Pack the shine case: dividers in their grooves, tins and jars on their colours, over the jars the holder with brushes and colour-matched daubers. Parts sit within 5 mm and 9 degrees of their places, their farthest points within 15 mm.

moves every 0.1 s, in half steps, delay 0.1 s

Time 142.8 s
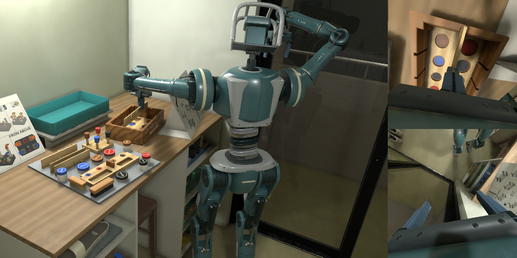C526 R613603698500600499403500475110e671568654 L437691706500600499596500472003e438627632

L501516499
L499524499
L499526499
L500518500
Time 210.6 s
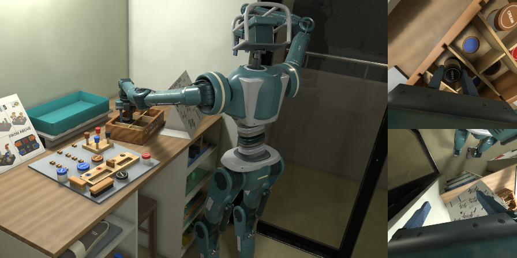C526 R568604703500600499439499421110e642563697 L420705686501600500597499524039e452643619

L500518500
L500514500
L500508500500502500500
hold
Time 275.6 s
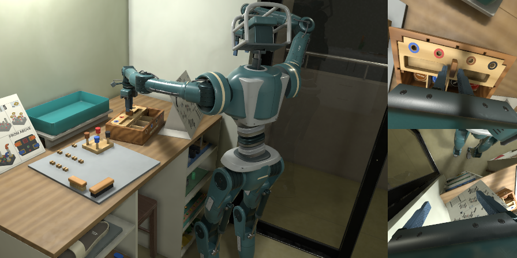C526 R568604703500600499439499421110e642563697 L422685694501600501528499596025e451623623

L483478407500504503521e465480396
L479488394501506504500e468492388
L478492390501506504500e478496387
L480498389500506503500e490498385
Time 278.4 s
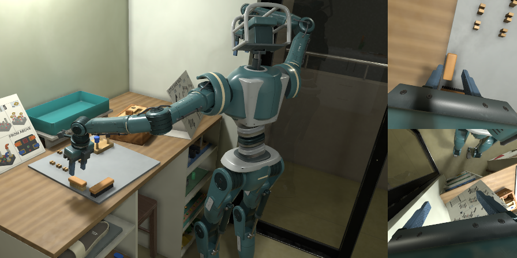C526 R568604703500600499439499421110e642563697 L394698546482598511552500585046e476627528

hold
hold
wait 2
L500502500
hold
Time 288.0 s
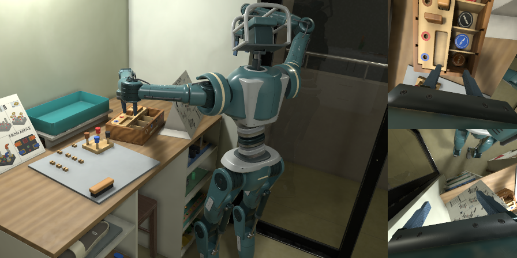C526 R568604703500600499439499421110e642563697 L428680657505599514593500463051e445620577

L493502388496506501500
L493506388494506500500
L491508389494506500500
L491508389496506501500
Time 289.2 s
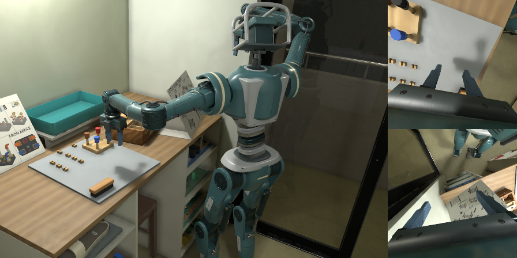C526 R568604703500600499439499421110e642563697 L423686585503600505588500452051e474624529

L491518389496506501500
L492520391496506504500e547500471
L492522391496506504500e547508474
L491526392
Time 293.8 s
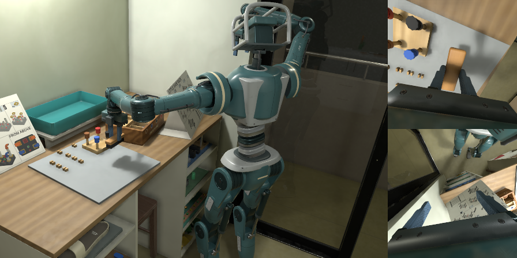C526 R568604703500600499439499421110e642563697 L421687612500600500591500459033e458622547

L502486606500494500500
L502486609501492501500
Re500500500 L502488609501492501500e463486590
L502490609500494500500
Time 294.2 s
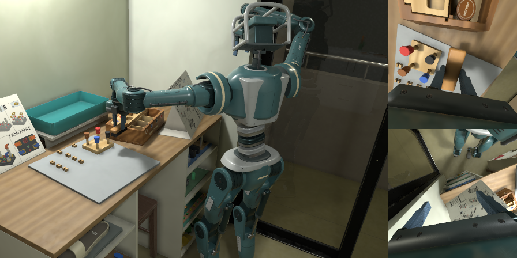C526 R568604703500600499439499421110e642563697 L422684635500600500593500464033e448621565

L499490609501494501500
L502496609500494500500
L501498608500494500500
L502502603501494501500
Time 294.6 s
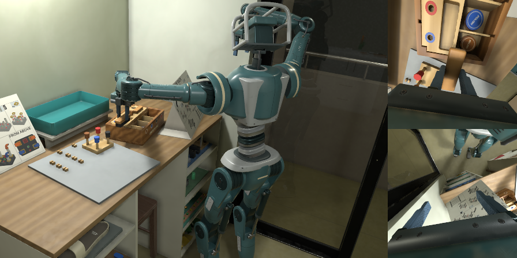C526 R568604703500600499439499421110e642563697 L422683658501600499595499468033e444619587

L501508591501494501500
L502512574501494501500
L501516548
L499516525
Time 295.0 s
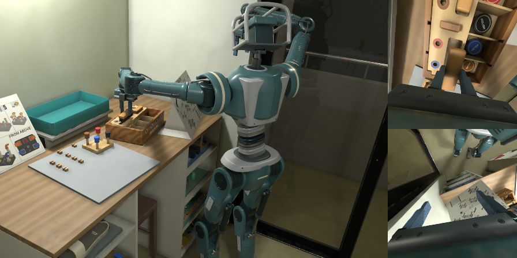C526 R568604703500600499439499421110e642563697 L422685674500600500596500472033e445620603

L500512508
hold
hold
hold
L499502499500500497500
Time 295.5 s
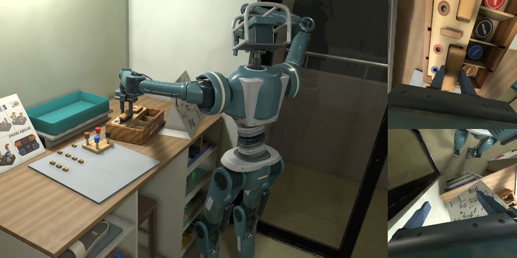C526 R568604703500600499439499421110e642563697 L422687675500600500596500472033e445621604

L497508500
L499510501500500497500
L499510501
L500510500
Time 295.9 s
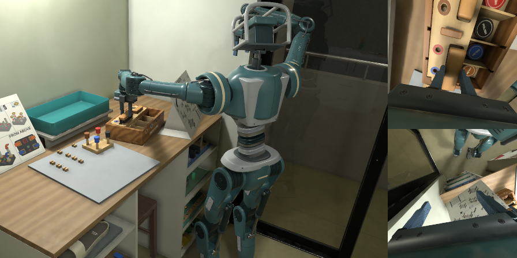C526 R568604703500600499439499421110e642563697 L422688675501600500596499472033e445622605

L500512500
L500514500
L500514500
L500514500
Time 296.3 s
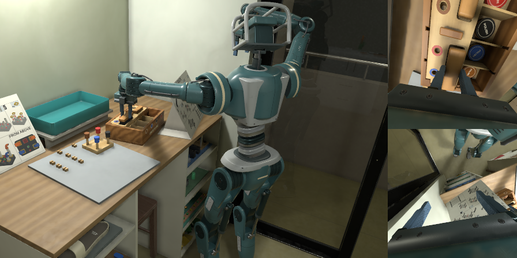C526 R568604703500600499439499421110e642563697 L422691675501600500596499472033e445623605

L500514500
L500514500
L500510500
L500506500
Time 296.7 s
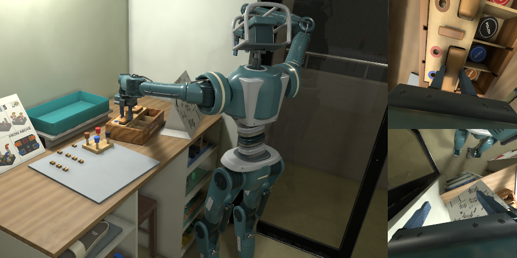C526 R568604703500600499439499421110e642563697 L422694675501600500596499472033e445624606

hold
hold
L500506500500500497513
hold
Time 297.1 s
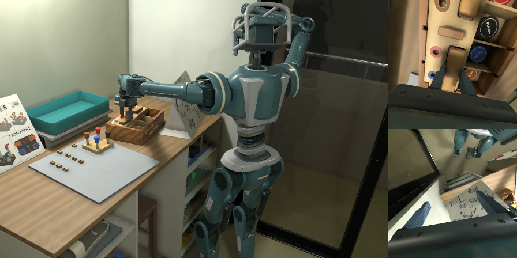C526 R568604703500600499439499421110e642563697 L422694675501600500596499472037e445624606

hold
L500498500
L500496500
L500486500
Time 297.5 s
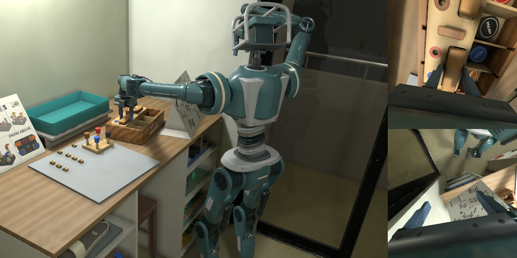C526 R568604703500600499439499421110e642563697 L422694675502600500596498472046e445625606

L500472500e499482496
L500448500500500503500e499474493
L500426500e499468493
L499410501e500462494
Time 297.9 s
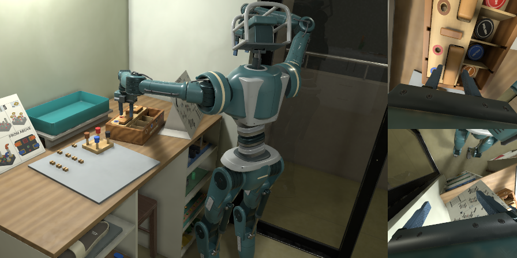C526 R568604703500600499439499421110e642562697 L422684675501600500596499472046e445620605

L499404501
L500414500
L500430500500498503500
L500452500
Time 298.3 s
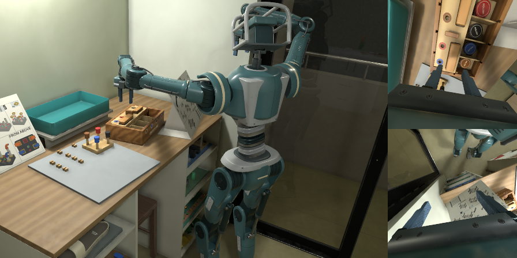C526 R568604703500600499439499421110e642563697 L422666675500600500596500472046e445613604

L499470501
L499488501
L500496500
hold
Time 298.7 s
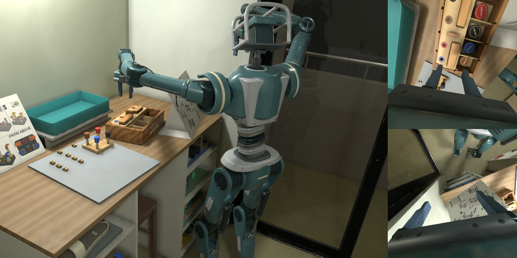C526 R568604703500600499439499421110e642563697 L422662675500600500596500472046e446611604

hold
B500500499
B500500491
B500500477
B500500461
B500501447
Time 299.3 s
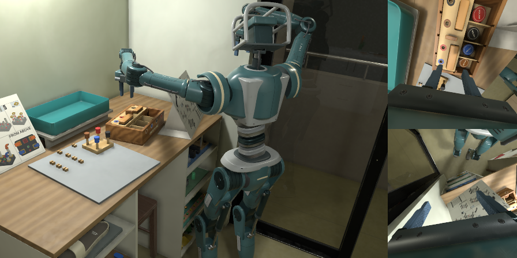C526 R572604703500600499435499424110e647563693 L424662682500600500595500468046e446611612

B500501437
B499501431
B499500430
B500500433
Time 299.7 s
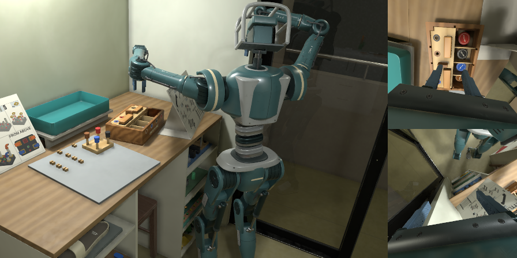C526 R590604702500600499422499437110e662563677 L440662709500600500587500451046e448611638

B500500440
B500501450
B500501464
B500500481
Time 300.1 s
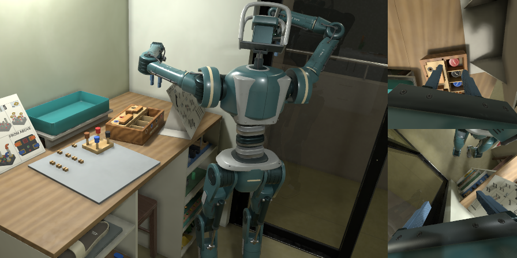C526 R605604699499600499413499451110e671563663 L459662731500600500577500437046e454611657

hold
hold
hold
hold
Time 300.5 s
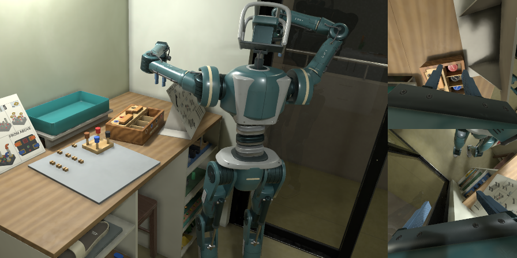C526 R607604698500600499412499453110e671563662 L461662733500600500576500435046e454611658

hold
L496490493500500500496
L488482478
L474484453500498500500
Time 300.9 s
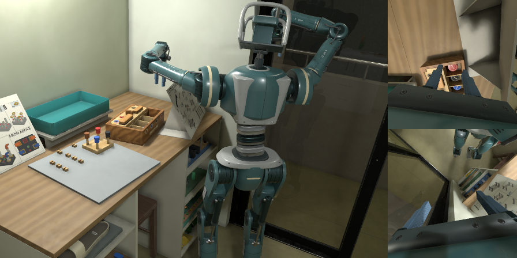C526 R607604698500600499412499453110e671563662 L461661732500600500576500435042e453611656

L459492429
L449500411500496500500
L447506403
L448512401499496499500
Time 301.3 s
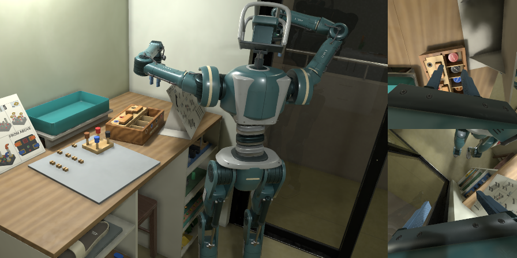C526 R606604698500600499412499453110e671563662 L452659716499600501578501437042e444613639

L447516403
L445520404500498500500
L447522403500498500500
L447524403499496501500
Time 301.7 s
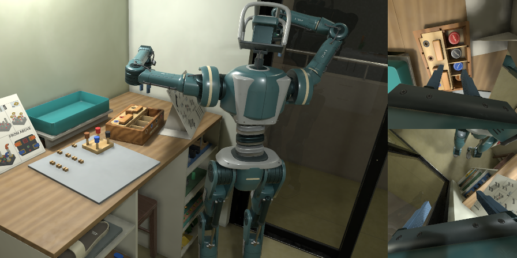C526 R607604698500600499412499453110e671563662 L440663695500600501579501438042e440618617

L448524404497496500500
L446526405499496499500
L446528405
L446530405500498500500e519526420
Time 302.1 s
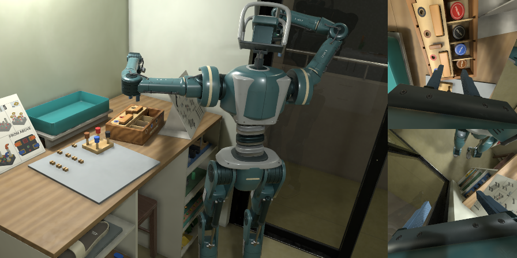C526 R607604698500600499412499453110e671563662 L429669675500600500580500441042e442623598

L449532406499496501500e522528426
L449534406e524524432
L448536407499496501500e526518439
L448538410e528518442
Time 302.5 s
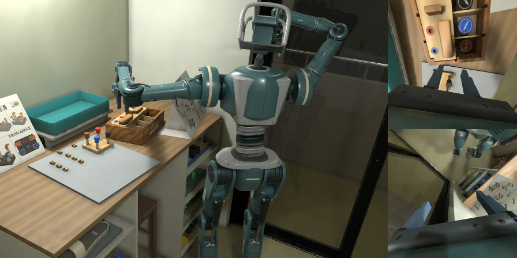C526 R607604698500600499412499453110e671563662 L418676654500600500582500442042e447628583

L450540413500498500500
L458542424500498500500
L467542440
L480534464
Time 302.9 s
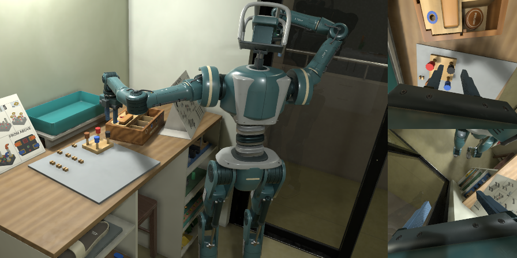C526 R606604698500600499412499453110e671563662 L408685637500600500583500444042e452630575

L489524483
L497514494
hold
L500500500500498500500
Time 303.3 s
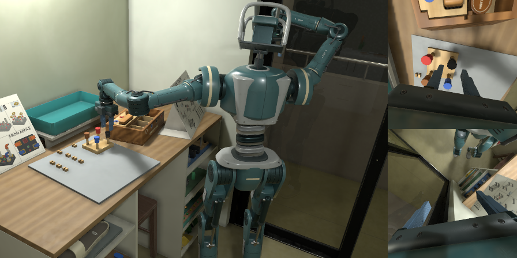C526 R607604698500600499412499453110e671563662 L406689633500600500583500444042e452630574

hold
hold
L501504507
L501508513
